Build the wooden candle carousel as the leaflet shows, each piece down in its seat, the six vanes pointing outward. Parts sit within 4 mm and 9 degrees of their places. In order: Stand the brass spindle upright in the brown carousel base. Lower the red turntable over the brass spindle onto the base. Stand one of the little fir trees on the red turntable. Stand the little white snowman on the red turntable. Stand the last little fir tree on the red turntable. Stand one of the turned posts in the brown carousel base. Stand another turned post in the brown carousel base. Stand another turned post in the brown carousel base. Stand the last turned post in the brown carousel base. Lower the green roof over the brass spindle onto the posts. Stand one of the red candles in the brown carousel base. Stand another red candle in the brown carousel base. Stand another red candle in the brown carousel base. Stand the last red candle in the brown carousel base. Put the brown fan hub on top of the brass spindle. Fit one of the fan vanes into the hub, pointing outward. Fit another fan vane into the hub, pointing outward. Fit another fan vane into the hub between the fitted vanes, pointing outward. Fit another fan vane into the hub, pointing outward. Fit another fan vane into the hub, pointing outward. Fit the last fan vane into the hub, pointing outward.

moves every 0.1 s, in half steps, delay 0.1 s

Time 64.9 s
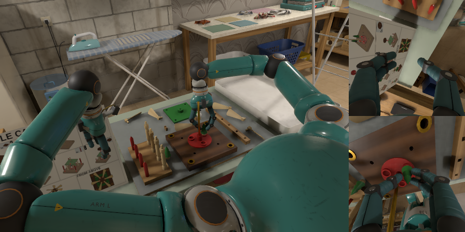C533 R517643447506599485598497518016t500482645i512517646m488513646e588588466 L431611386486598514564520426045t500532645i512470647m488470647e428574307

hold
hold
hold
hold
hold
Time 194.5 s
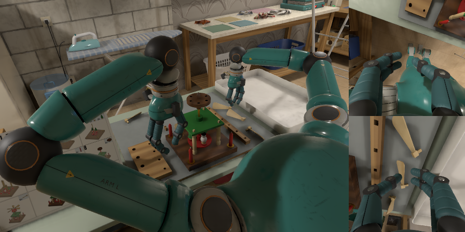C533 R558645496501600500572500569018t500481645i512516646m488516646e624588462 L487594367497600497576504565021t500519645i512482646m488481647e435557321

R498500500500500500500
hold
R500502500
R500518500
R500536500
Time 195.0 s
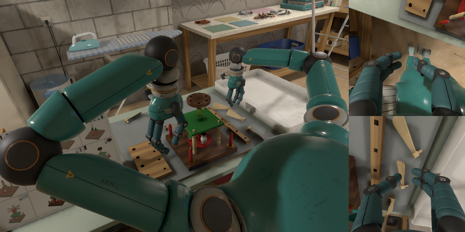C533 R558645496501600500572499569021t500480645i512518646m488518646e624588462 L487594367497600497576504565021t500519645i512482646m488481647e435557321

R500540502
R500534504
R504526508
R508516514
R510512516
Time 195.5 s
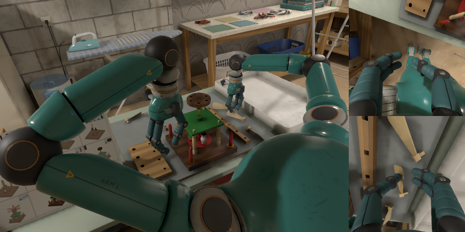C533 R558654497501600500572499569021t500480645i512518646m488518646e624591462 L487594367497600497576504565021t500519645i512482646m488481647e435557321

R510506512
R506486506
R502466496500500496500
R502466472506498480500e484480502
R505480448511496462500
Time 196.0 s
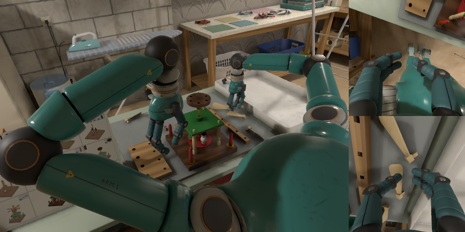C533 R560652499502600500572499569021t500480645i512518646m488518646e625591462 L487594367497600497576504565021t500519645i512482646m488481647e435557321

R509488436513496454500 L498500500
R509490434513496452500
R507494446511496460500
R505496462510496472500e462490507
R504498480506498484500e478488502
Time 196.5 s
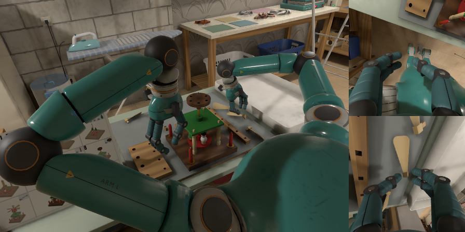C533 R563648485536593512563467570021t500480645i512518646m488519646e615588464 L487594367497600497576504565021t500519645i512482646m488481647e435557321

hold
hold
hold
R500500500
R502502500
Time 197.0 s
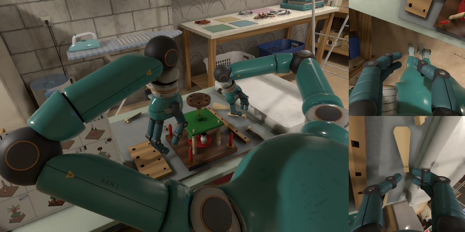C533 R564648481545588516559458569021t500480645i512518646m488519646e612587465 L487594367497600497576504565021t500519645i512482646m488481647e435557321

R506510504500496502500
R510518506500490502500
R510522506
R508524506500496502500
R508524504
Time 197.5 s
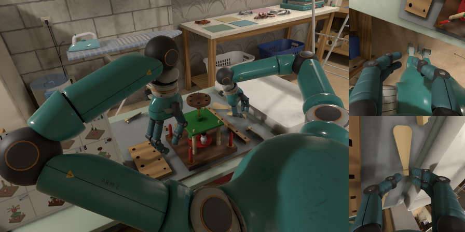C533 R566651483543589518556459572021t500480645i512518646m488519646e614588464 L487594367497600497576504565021t500519645i512482646m488481647e435557321

R506522502500498500500
R502512502
R500504500
hold
Rt500505500i500496500m500496500
hold
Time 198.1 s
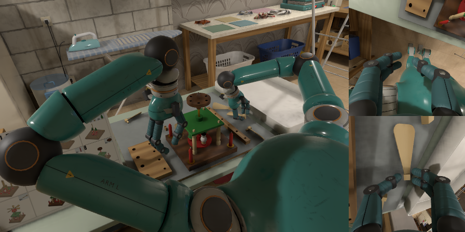C533 R567655483542589518555459573021t500480645i512518646m488519646e616589464 L487594367497600497576504565021t500519645i512482646m488481647e435557321

Rt500505500m500496500
Rt500505500i500496500m500495500
Rt500505500i500496500
Rt500503500m500495500
Rt500502499i500499500m500499499
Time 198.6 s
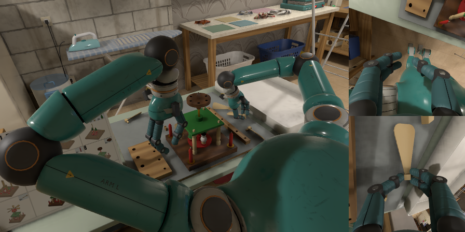C533 R567655483542589518555459573010t500487646i512514646m488514647e616589464 L487594367497600497576504565021t500519645i512482646m488481647e435557321

Rt500505497i500497498m500496498
Rt500509496i500495498m500494497
hold
Ri500494498
hold
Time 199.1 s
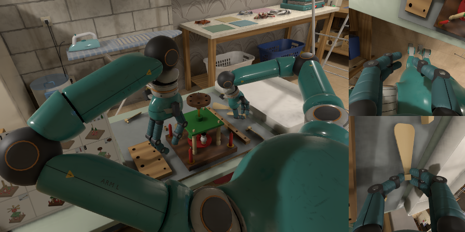C533 R567655483542589518555459573008t500488645i512513646m488513646e616589464 L487594367497600497576504565021t500519645i512482646m488481647e435557321

hold
R500480500
R498458500500502500500
R492444500500510506500
R484440498500520514500
R468430491502530518500
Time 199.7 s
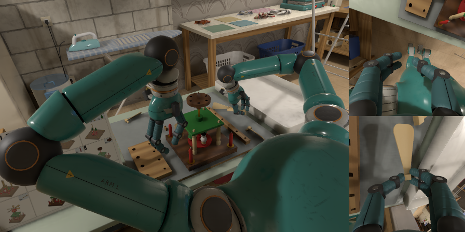C533 R566649483542589518556459572008t500488645i512513646m488513646e616587464 L487594367497600497576504565021t500519645i512482646m488481647e435557321

R452418483504536522500e482460494
R438412475504534522500e470442490
R433412469502532520500e462440489
R431416465502530516500e458442487
R431416463502528516500e454444485
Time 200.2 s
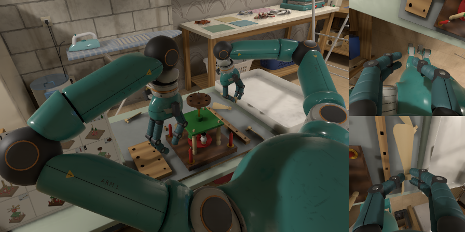C533 R552626477527596509583472548008t500488645i512513646m488513646e611575462 L487594367497600497576504565021t500519645i512482646m488481647e435557321

R429416459500528514500
R429420457500526514500
R429424453500524514500
R429426449500526512500
R429430445500528510500
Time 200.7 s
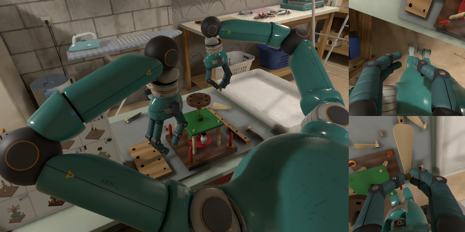C533 R533604466516599505596484525008t500488645i512513646m488513646e597563458 L487594367497600497576504565021t500519645i512482646m488481647e435557321

R427440441500528510500e439460469
R429464443498530510500
R435490451496530508500
R460516473496520504500
R482530492498510502500
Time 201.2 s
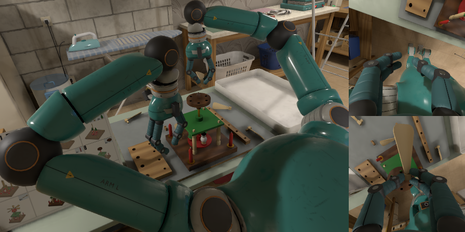C533 R514591450508600500600492497008t500488645i512513646m488513646e581555451 L487594367497600497576504565021t500519645i512482646m488481647e435558321

R496524500
hold
hold
hold
R500506500502502500500
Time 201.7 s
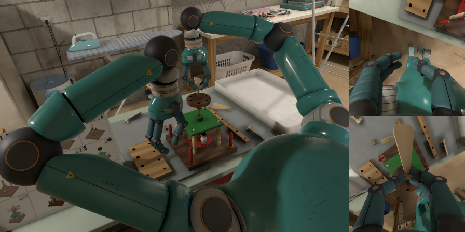C533 R512595449507600499600493493008t500488645i512513646m488513646e580557451 L487594367497600497576504565021t500519645i512482646m488481647e435558321

R500512500504504500500
R500512500504502500500
R500510500
R500510500
R500508500
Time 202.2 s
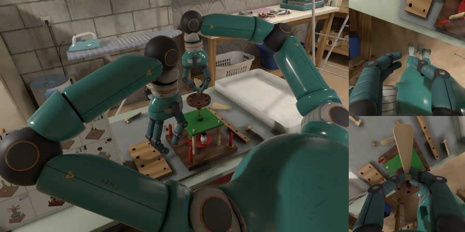C533 R512598449507600502599493491008t500488645i512513646m488513646e580557452 L487594367497600497576504565021t500519645i512482646m488481647e435558321

hold
R500502500
hold
hold
R500508500
R500514500
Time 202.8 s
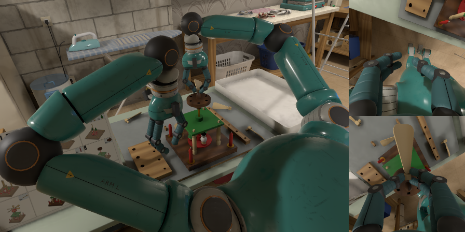C533 R511599449507600502599493491008t500488645i512513646m488513646e581557452 L487594367497600497576504565021t500519645i512482646m488481647e435558321

hold
Ri500493498m500494498
R500500500
hold
Rt500505498i500495498m500495498
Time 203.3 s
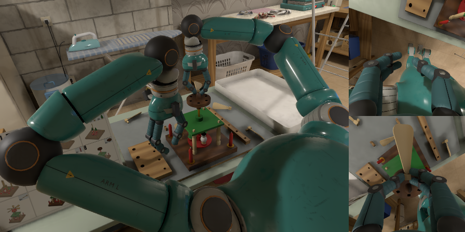C533 R512601449507600501599493491008t500488645i512513646m488513646e581558453 L487594367497600497576504565021t500519645i512482646m488481647e435558321

Rt500502499i500498499m500498499
Rt500499500i500501500m500501500
Rt500498500i500502500m500503500
Rt500497500i500504500m500504500
Rm500503500
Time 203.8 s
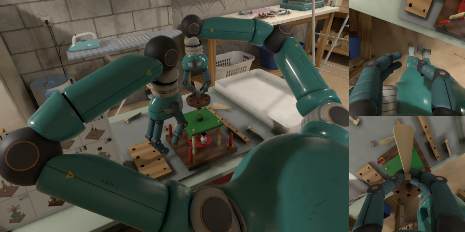C533 R512601449507600501599493491012t500486645i512515646m488515646e581558453 L487594367497600497576504565021t500519645i512482646m488481647e435558321

Rt500498500i500502500m500501500
Ri500499500
Ri500499500
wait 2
R498476500
R498450502500498500500t500498500i500502500m500501500
R504442514496486504500t500497500m500502500
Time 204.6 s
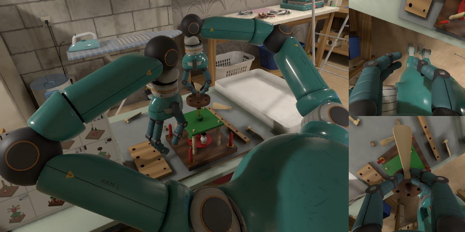C533 R512600449507600501599493491015t500484645i512516646m488516646e580558452 L487594367497600497576504565021t500519645i512482646m488481647e435558321

R513452534494472508500
R527476566492458514500t500498500e536510515
R539502591492446516500e548526525
R548528601494446514500e551540531
R548546599496452512500e546544529
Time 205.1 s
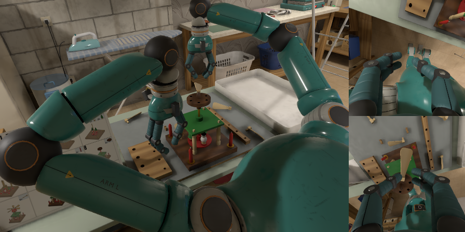C533 R515589459499600497599501516020t500481645i512518646m488518646e586559454 L487594367497600497576504565021t500519645i512482646m488481647e435558321

R546558593498456510500
R543568589500458506500
R541574585504458504500
R539580583506460504500
R537584579506462502500
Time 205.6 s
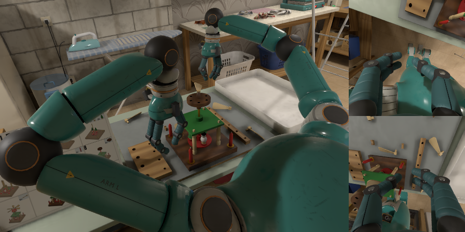C533 R528606488493599492579510560021t500481645i512518646m488518646e596571461 L487594367497600497576504565021t500519645i512482646m488481647e435558321

R535588575506460500500
R533590569508460498500 L500500500
R531592566510460496500
R527588556510460496500
R523580546508462494500e494528506
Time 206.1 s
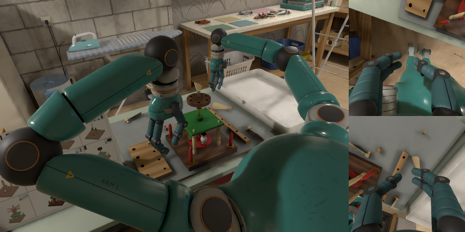C533 R537630508496600495552506585021t500481645i512518646m488518646e598583465 L487594367497600497576504565021t500519645i512482646m488481647e435558321

R515560532508472494500
R508540520506480496500
R506520510
hold
hold
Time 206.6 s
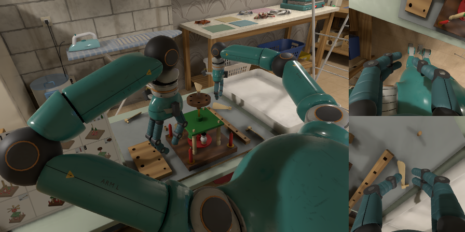C533 R541645516501600500531500595021t500481645i512518646m488518646e597589466 L487594367497600497576504565021t500519645i512482646m488481647e435558321

hold
hold
R500516500500498500500
R500534500
R500540500
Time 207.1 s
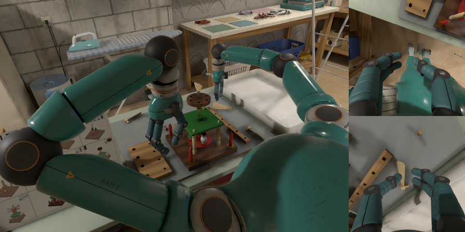C533 R541646516501600500530500595021t500481645i512518646m488518646e597589466 L487594367497600497576504565021t500519645i512482646m488481647e435558321

R498536502
R498524508
R500516514
R500512516
R500510514
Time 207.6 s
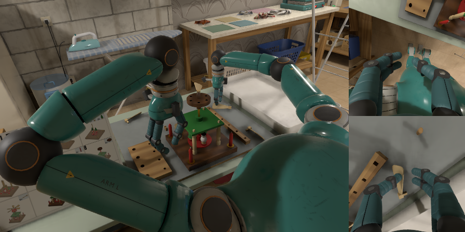C533 R541654518501600500530500595021t500481645i512518646m488518646e596593467 L487594367497600497576504565021t500519645i512482646m488481647e435558321

R502500512
R502490508
R504476498504500496500
R510468486510498490500
R522472470520498482500
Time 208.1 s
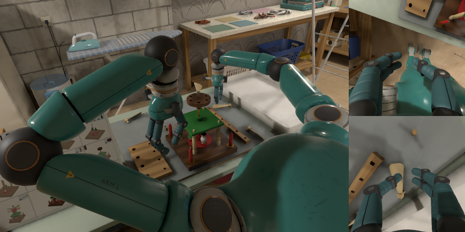C533 R542652520503600502530497595021t500481645i512518646m488518646e594593467 L487594367497600497576504565021t500519645i512482646m488481647e435558321

R533484457528496474500
R537492451531496467500
R535494451532496469500
R527496462524496476500
R520496474516498482500
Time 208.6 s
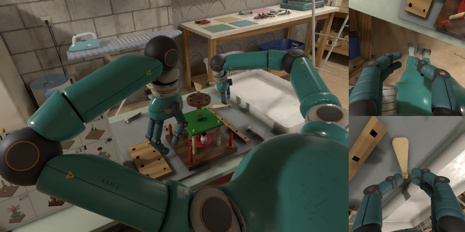C533 R552648509526592529521465591021t500481645i512518646m488518646e605585465 L487594367497600497576504565021t500519645i512482646m488481647e435558321

R510498486508500490500
hold
hold
hold
R504510506500494500500
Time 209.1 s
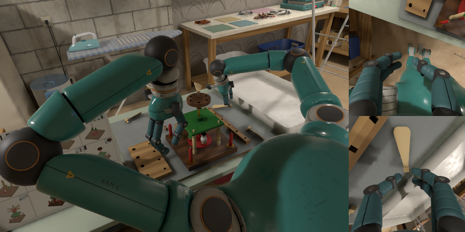C533 R554647507531589534519459589021t500481645i512518646m488518646e606584465 L487594367497600497576504565021t500519645i512482646m488481647e435558321

R506520510500490500500e510498498
R506524512500492502500
R504524510500494502500
R506526506
R504522504
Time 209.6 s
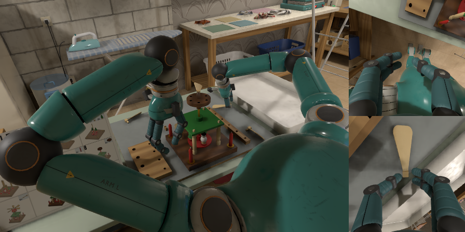C533 R555653509529589536513459590021t500481645i512518646m488518646e608585465 L487594367497600497576504565021t500519645i512482646m488481647e435558321

R502512502
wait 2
Rt500504500i500495500m500496500
hold
Rt500504500m500496500
Rt500504500i500495500m500495500
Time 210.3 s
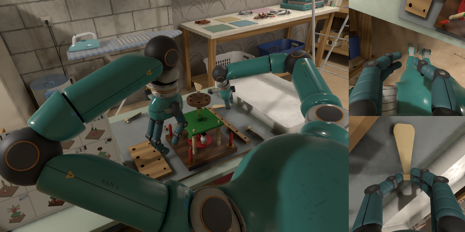C533 R555655509528589536513460590017t500482645i512516647m488517646e608586465 L487594367497600497576504565021t500519645i512482646m488481647e435558321

Rt500504500i500495500
Rt500502500i500499500m500495500
Ri500499500m500499500
R500502500t500504498i500496498m500497499
Rt500508497i500493498m500495498
Rt500506498i500494498m500496498
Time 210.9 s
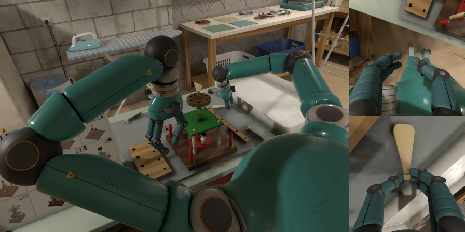C533 R555655509528589536513459590010t500486645i512513647m488512647e608586465 L487594367497600497576504565021t500519645i512482646m488481647e435558321

Rt500506498i500494498m500495498
hold
hold
R500478500
R500456500500502500500
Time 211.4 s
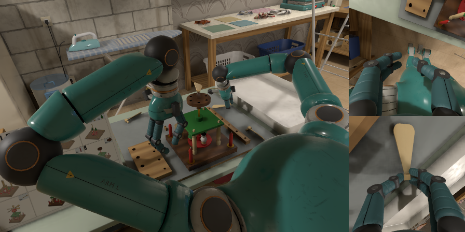C533 R555655509529589536513460590009t500487645i512512647m488512647e608586465 L487594367497600497576504565021t500519645i512482646m488481647e435558321

R498450494502518510500
R496452488504536520500
R490448480506556528500
R484442472507572532500t500506498
R479434464507580532500
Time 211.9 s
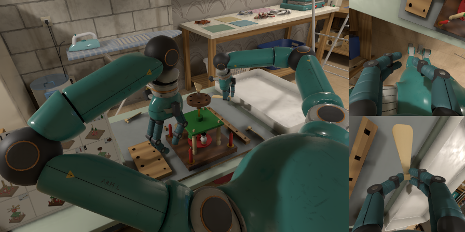C533 R554642507525592532541460582008t500487645i512512647m488512647e610582464 L487594367497600497576504565021t500519645i512482646m488481647e435558321

R475428458505582532500t500507497e496470492
R469424450502582530500i500493497m500494498
R467422445502584526500t500508497
R465424439500586524500i500492497
R461424433500586522500
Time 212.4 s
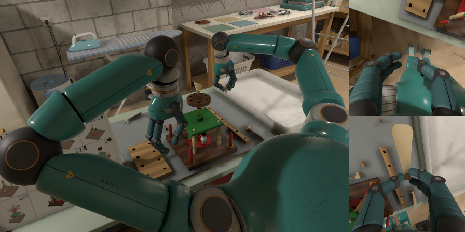C533 R547623494517597519594478525008t500487645i512512647m488512646e608575462 L487594367497600497576504565021t500519645i512482646m488481647e435557321

R459426425500586518500e472454484
R457430419498588516500e472444478
R457434417498588514500e472450478
R457440415496588512500e470458478
R459448415496588512500e472462478
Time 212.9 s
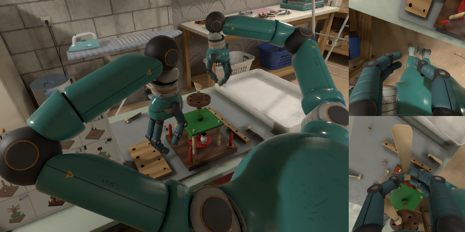C533 R536603473511599508585495447008t500487645i512512647m488512646e601563458 L487594367497600497576504565021t500519645i512482646m488481647e435557321

R461454415498590510500e474462478
R461462417498590508500e474468480
R463472421496588508500e476474482
R465484429496588506500
R471492436496588506500
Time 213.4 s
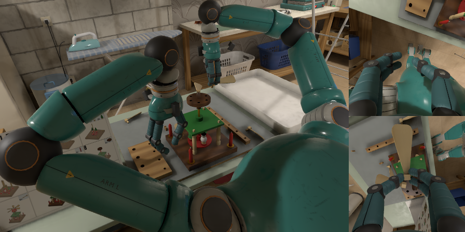C533 R524591447504600500510499401008t500487645i512512647m488512646e594554452 L487594367497600497576504565021t500519645i512482646m488481647e435557321

R475502450496584506500
R481510466494576504500
R490520482496554504500
R496528494498530502500
R498518498
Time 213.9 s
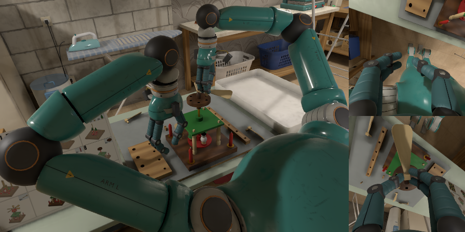C533 R519593437499600496450496413008t500487645i512512647m488512646e592550449 L487594367497600497576504565021t500519645i512482646m488481647e435557321

R500506500498504500500
R500500500
hold
hold
R498506502498502498500
R498512502496506498500
